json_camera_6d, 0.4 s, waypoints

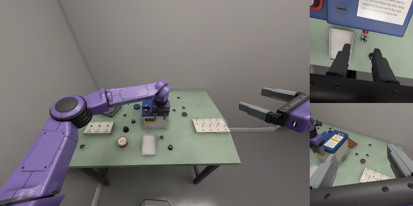R 334 -12 343, -34 -36 87, 87 -47 14, 94. L 30 86 615, 0 70 71, 100 -1 1, 42. Base. Camera 666, 0 -75 -66
{"right": {"position": [0.334, -0.012, 0.343], "rotation": [-0.359, -0.806, -0.471, 0.870, -0.472, 0.145], "gripper": 0.094}, "left": {"position": [0.030, 0.086, 0.615], "rotation": [-0.019, -0.709, 0.705, 1.000, -0.013, 0.014], "gripper": 0.042}, "base": [0.000, 0.000, 0.000]}

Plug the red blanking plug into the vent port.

{"right": {"position": [0.334, -0.012, 0.343], "rotation": [-0.359, -0.806, -0.471, 0.870, -0.472, 0.144], "gripper": 0.094}, "left": {"position": [0.030, 0.089, 0.581], "rotation": [-0.017, -0.956, 0.292, 1.000, -0.013, 0.016], "gripper": 0.053}, "base": [0.000, 0.000, 0.000]}
